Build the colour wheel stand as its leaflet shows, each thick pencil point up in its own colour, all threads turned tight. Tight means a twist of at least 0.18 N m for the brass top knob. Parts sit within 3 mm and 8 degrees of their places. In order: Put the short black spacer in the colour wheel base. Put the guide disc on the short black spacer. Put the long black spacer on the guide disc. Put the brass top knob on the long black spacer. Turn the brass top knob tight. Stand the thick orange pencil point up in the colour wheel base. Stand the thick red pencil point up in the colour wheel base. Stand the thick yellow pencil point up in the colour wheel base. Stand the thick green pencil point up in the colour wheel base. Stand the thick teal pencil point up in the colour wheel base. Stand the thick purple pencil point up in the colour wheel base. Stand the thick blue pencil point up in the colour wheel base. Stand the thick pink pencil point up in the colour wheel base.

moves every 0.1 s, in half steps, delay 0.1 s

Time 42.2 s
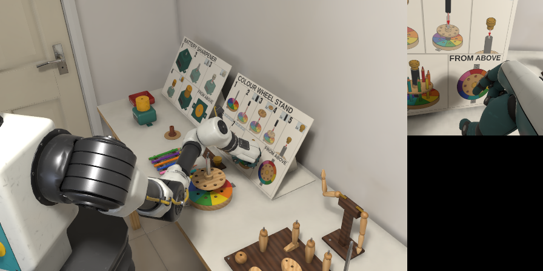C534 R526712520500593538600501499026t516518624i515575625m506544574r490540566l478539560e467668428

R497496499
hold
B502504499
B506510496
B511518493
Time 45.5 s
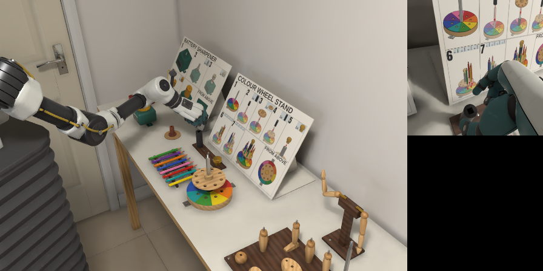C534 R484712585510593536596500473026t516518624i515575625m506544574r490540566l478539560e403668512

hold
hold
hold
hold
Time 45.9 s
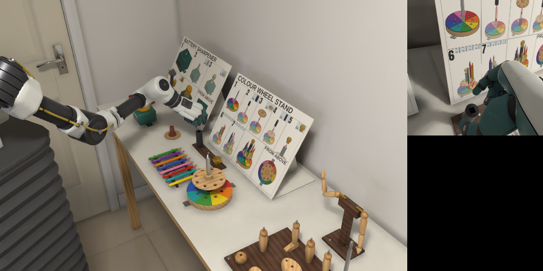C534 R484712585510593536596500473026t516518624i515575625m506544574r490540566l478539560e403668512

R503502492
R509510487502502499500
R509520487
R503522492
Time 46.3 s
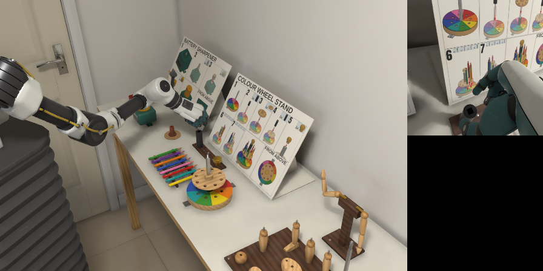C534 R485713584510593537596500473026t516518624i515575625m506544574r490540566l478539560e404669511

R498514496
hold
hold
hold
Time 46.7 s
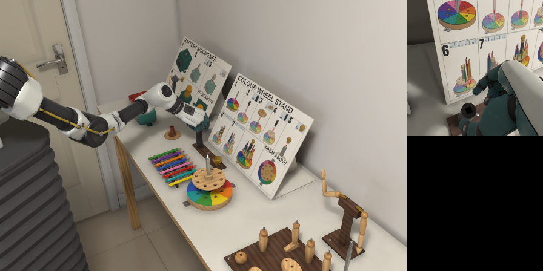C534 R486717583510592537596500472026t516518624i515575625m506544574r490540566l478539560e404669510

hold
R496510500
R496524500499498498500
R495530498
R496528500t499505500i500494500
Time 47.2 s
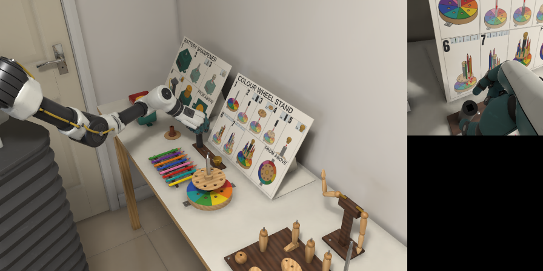C534 R485720583510593536596500473026t516518624i515575625m506544574r490540566l478539560e404669510

R497522499t499501500i500499500
R497516499t500505499i501494499m500500499r500501499l501500499
R496508497t500508500i500495500m500500501r500501500l501500500
Ri500496500
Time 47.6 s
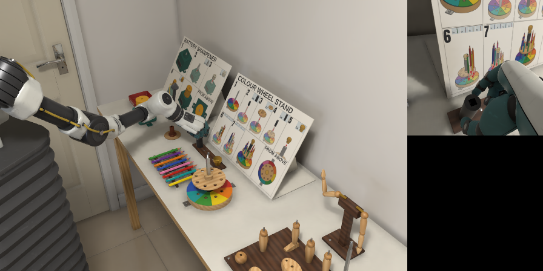C534 R485725583511593536596500473020t515522623i516571625m506544573r490540565l479539559e404668511

Rt500502501i499497501m500500501r500500501
R497496499t500502500i500496500
hold
Rt501508499i501492498m500500498r500500498l500500498
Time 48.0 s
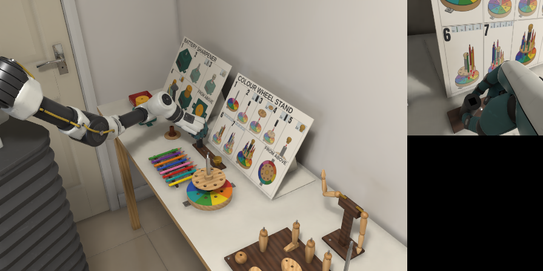C534 R485725583511592537596500473013t515527624i515566626m507544574r490540566l479539560e404668511

Rt501512497i502488496m500500497r500500497
R497488499t501512497m500500497l500500497
R499474498t501512497i502488497m500500497r500500497
R498456492t501512497i501489497m500500497r500500497l501501497
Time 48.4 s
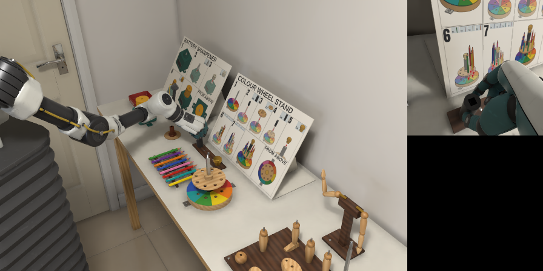C534 R485724583511593536596500473010t515529624i516564625m507544571r490540563l479539557e404669511

R500442478m500500497r500500497
R504432458m500500497r500500497l500501498
R505424437500502500500m500500497r500500497l500500498
R507422423
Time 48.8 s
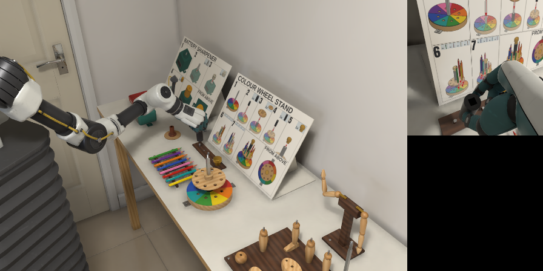C534 R486713577511592537596500473010t515529624i515564625m507544568r490540560l479540554e403672506

R508424416500502500500m500500497r500501498l500501498
R510428411
R511432408500502500500
R511438404m500501498r499501499l500501499
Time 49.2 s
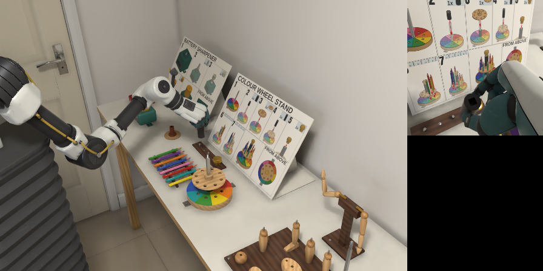C534 R488699560511592537596500472010t515529624i515564625m507544564r491541557l479541552e405678494

R511442404498502501500
R511444399498502501500
R513448398r500502499
R512456396500504500500
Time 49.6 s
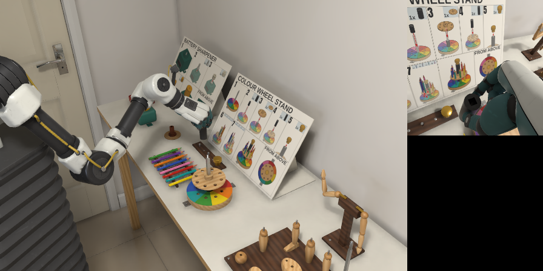C534 R491688541512592537596500470011t515529624i515564625m507545563r490542556l478542551e413679477

R513462394
R510472402
R508482416
R505494437498502501500
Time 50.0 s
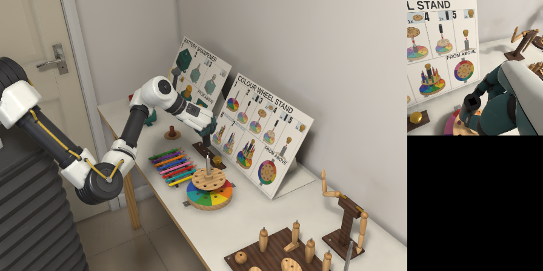C534 R494682520513592537595499469011t515529624i515564625m507545563r490543556l478542551e426671448

R502504459
R500506478
hold
hold
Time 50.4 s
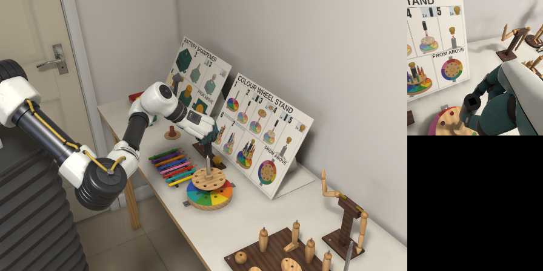C534 R494683512513592536595499468011t515529624i515564625m507545563r490543556l478542551e434655429

R499498503
R499498503
hold
R498500505501494502500
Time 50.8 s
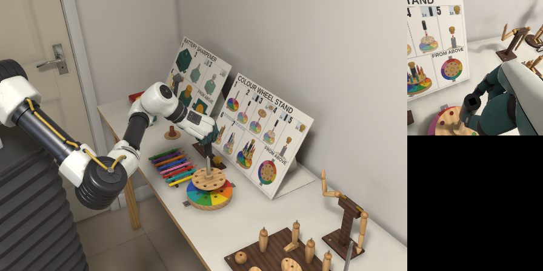C534 R494683512512592536595500468011t515529624i515564625m507545563r490543556l478542551e434654428

R497504508502490504500
R496510506
R497516504
R497520504
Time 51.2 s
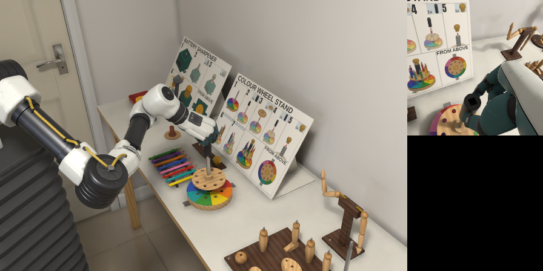C534 R494685512509592537596502472011t515529624i515564625m507545563r490543556l478542551e435651427

R497522504
R497530504
R498536501501502497500
R498546501502506499500
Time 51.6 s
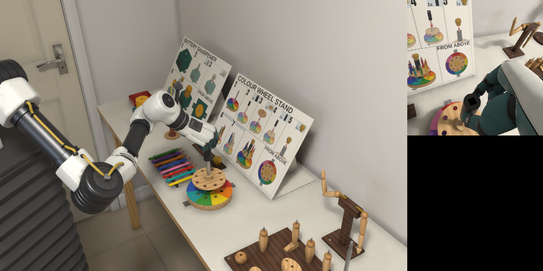C534 R494690513509592537596502472011t515529624i515564625m507545563r490543556l478542551e431658429

R498552501500506500500
R497548504
R497540504499504498500
R497530504
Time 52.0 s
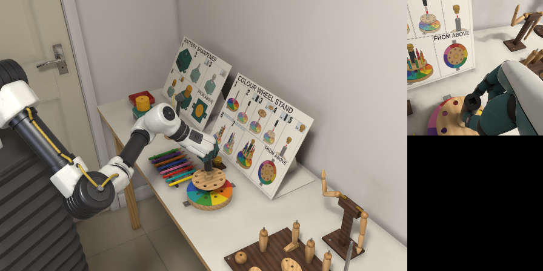C534 R494700513511592537595501469010t514530624i515565625m507545563r490543556l478542551e423667433

R496520502
R499510503
R499502503
hold
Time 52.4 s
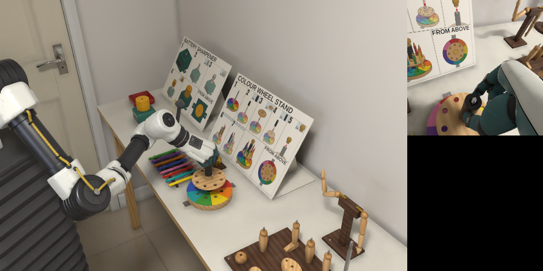C534 R494704513512592537595501468010t514530624i515565625m507545563r490543556l478542551e420671435

hold
Rt502510497i502491498
Rt501499501i501503501m499497511
Rt501480503i501520503m498504536r500498502l501499501
Rt499466501i505531501m497537558r500499504l501498503
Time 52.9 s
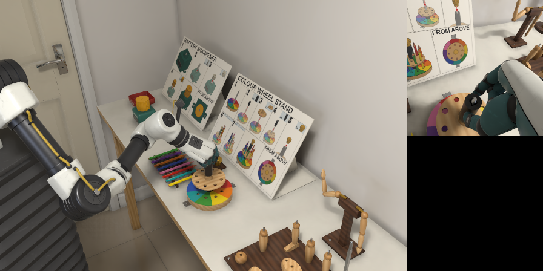C534 R494704513512592537595501468010t514529624i516566625m507544565r490543556l478542551e420671435

Rt501466499i507533498m502562549r500497507l501498506
Rt501478497i505518497m502557527r500499507l500499504
Rt501488497i503510497m501535505r500499505l501498503
Rm500511499l500499503
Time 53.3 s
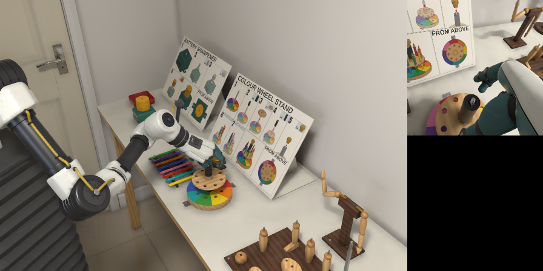C534 R494704512512592537595501468090t515494625i522602626m506595626r490540563l479540556e420671435

Ri501503499r500500502
R498490501i501501501
R498474501
R503460507497498499500t500509501i500486501m500491500
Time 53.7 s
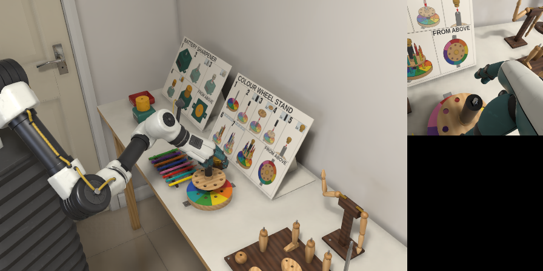C534 R494704513512592537595501468096t515488623i524606624m506606625r490540566l479539559e420671436

R514458524488490494500t500511501i500487501m500488500
R524468540482480491500t500514501i500489500m500488500
R525486552480474490500t500512500i500490500m500488500
R524502555480470492500t500513500i500489500m500488500
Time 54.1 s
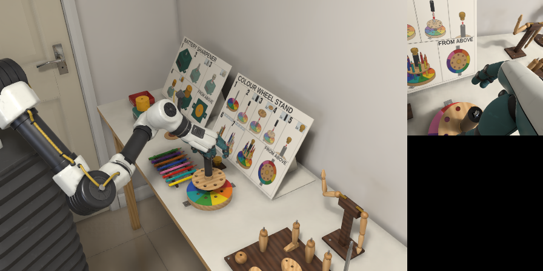C534 R497697516512594532597496475079t515499624i524592626m506595625r490540566l479539559e423671441

R521514557481468493500t500513500i500489500m500488500
R517520554481466493500t500502500i500501500m500499500
R513524554482464495500t500506500i500499500m500498500r500500499l500500499
R510528553483464497500t500503500i500496500m500495500r499500500l500500501
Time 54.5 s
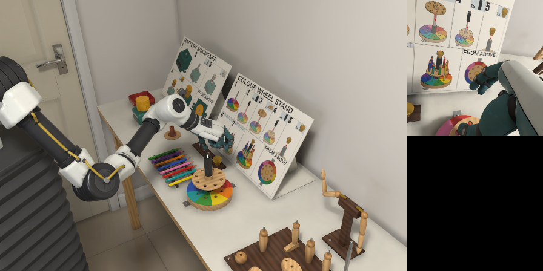C534 R502700527511597521599489498054t515513624i524581626m506582625r490540566l479539559e421676457

R507532552487464500500i500496500m500495500r500500501
R503534552487464500500t500501500i500499500m500499500r500500501
R500536551487464502500t500506499i500497499m500498499r500500499l501500499
R497540550487464502500t500501500i500498500m500499500r500500499l501500500
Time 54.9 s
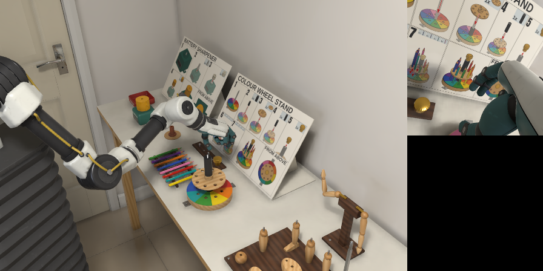C534 R503707537507599513597490524049t515516624i524579626m506579625r490540567l478539560e421676468

R497544550487464502500t500505499i500496499m500496499r500500498l500500499
R495548549488464503500t500498500i500501500m500499500r500500501l500500501
R493548546490466503500i500501500r500500501
R491546537492472502500r500500501
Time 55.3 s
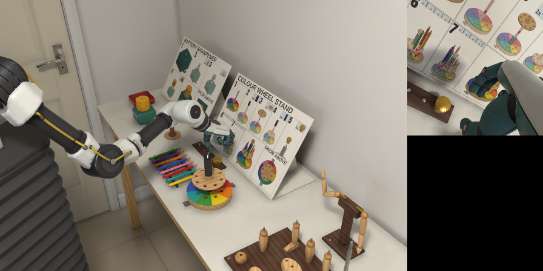C534 R503716547502600505588496548042t515519624i524576625m506576625r490540565l479539559e421674480

R493540528494480501500
R495530518496486502500
R497514508l500500499
hold
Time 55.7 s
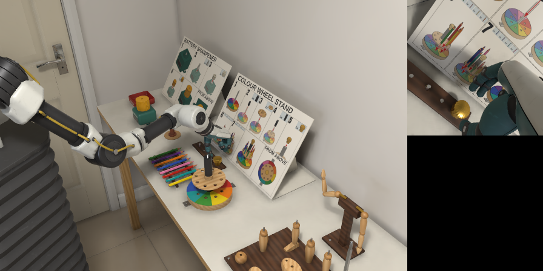C534 R502726554500600500579500562045t515517624i524577625m506577625r490540566l479539560e421672487

hold
hold
hold
R498514496
R497530495t500506500i500494500m500495500
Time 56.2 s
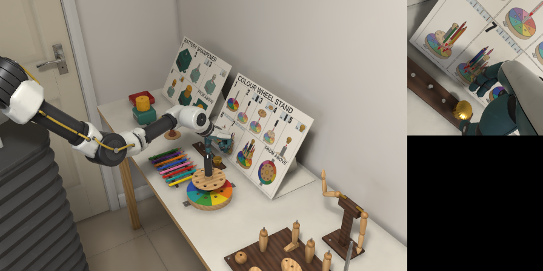C534 R502726554500600500578500562045t515517624i524577625m506577625r490540566l478539559e421672488

R497534495500498500500t500501500i500499500m500500501
R497526499t500507500i500497500m500497500r500500499
R497514499500500500500t500503500i500495500m500495500r500500499
Rt500503500i500495500r500501500
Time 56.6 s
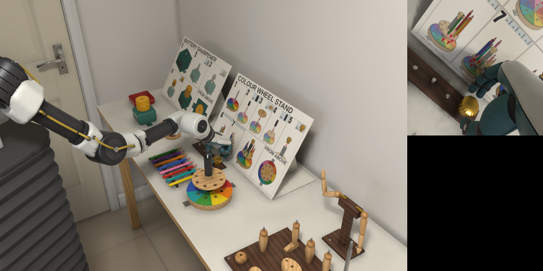C534 R503733553500600500578500563040t515520624i524575625m506575625r490540566l478539559e421671489

Rt500503500i500495500m500495500r500500501
Rt500503500i500496500m500496500
Rt500503500
Rt500501500i500499500m500499500
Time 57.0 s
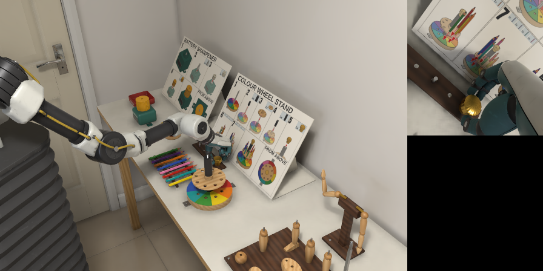C534 R502734553500600500578500563029t515524624i524568625m506568625r490540566l478539559e421671489

Rt501508499i499496499m500497499r500500498l501501499
R497486499t501514496i499493498m500494497r500500497l501500497
R497472499t501516496i499492498m500493497r500500497l501500497
R498448496499494498500t501516496i499491498m500492498r500500497l501500497
R496426491501484497500m500492498r500500497
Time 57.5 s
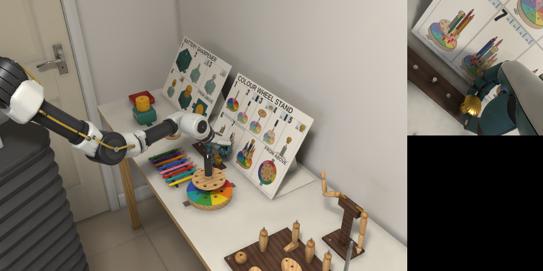C534 R502732553500600500578500563025t515527624i524567625m506566625r490540564l479539557e421671489

R496410482503474496500i499491498r500500497l500500498
R494404474503464496500t501514497r500500497l500500498
R494404470504460498500t501512497i499493498m500494498r500500497l500500498
R493410463502458499500t501510498i499495499m500496499l500501498
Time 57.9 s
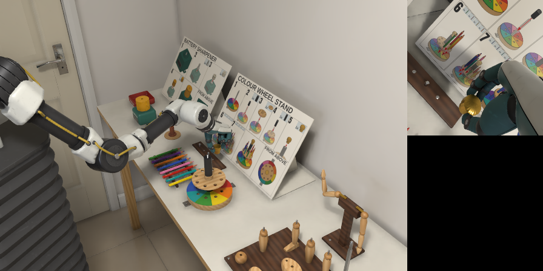C534 R502716550502600501567498574025t515526624i524566625m506566625r490540560l479539554e424672479

R491418458502458499500t501508498i499496499m500497499r500501498
R490424452500456500500t501507498l500501499
R488430443501456502500t501505499i499497499m500498499r500501499l500501499
R488438435499458503500r499502500l500501500
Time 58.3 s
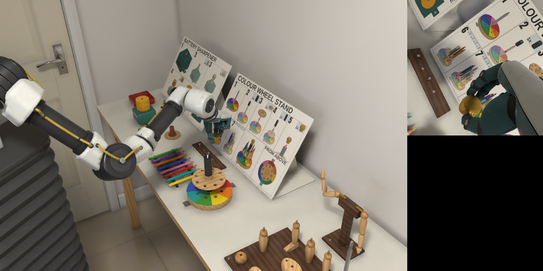C534 R501700542503600503543496590026t515526624i524567625m507566625r490541558l479540552e433667464

R486448425499458503500t501508499i499496499m500497499
R483458415497458504500t501511498i499495499m499496499r499501499
R481472414497462504500t501512497i499494498m499495498r500501499l500500499
R481486418496466502500t501510497r500501498
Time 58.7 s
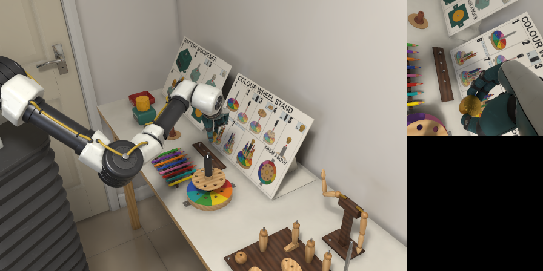C534 R498690528502600502515498599026t515526624i524567625m506566625r490542558l478541552e443652444

R482498435498474501500t501509498i500495499m500496499
R486508453498482501500i500494499l500501500
R491510473498490501500t501514497i499493499m500494499
Rt501513497m500494498
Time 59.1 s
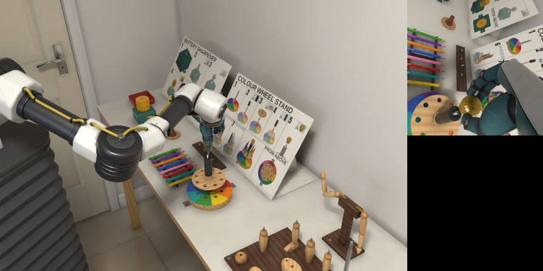C534 R495690514501600500495500600026t515526624i524567625m506566625r490543556l478541551e447633429

Rt501512497
R497496499t500509498i499494498m500495498
Rt500507499i499495499m500497499
Rt500506499i499496499r500500501l501499501
